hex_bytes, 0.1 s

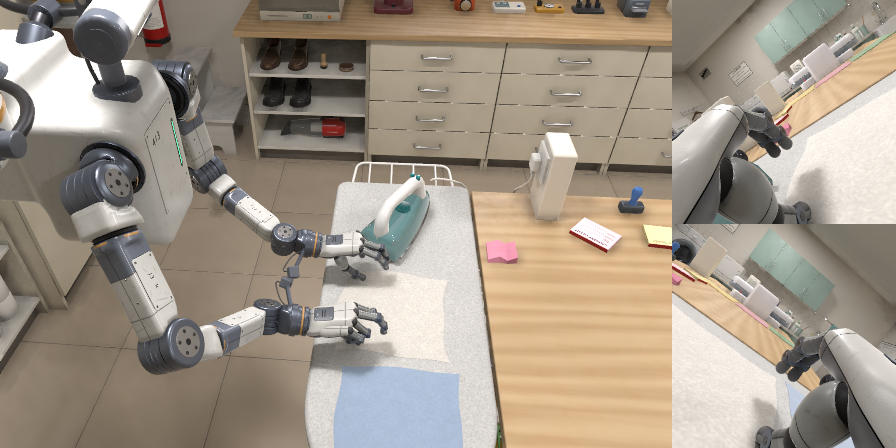R 50 959 745, 67 74 -2, 74 -67 -1, 55, tips 16 13 124, 24 82 125, 6 82 125, -10 40 66, -21 39 60. L 68 960 934, 66 75 -5, -75 66 2, 54, tips 15 -13 124, 24 -82 126, 7 -82 125, -10 -40 66, -22 -39 59. Camera 1875, -1 66 75, 100 2 0

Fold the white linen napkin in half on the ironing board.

7FB7A87B08008008005428008008008008008008008008008008008008008008008068687A5800800800660800800800800800800800800800800800800800800800
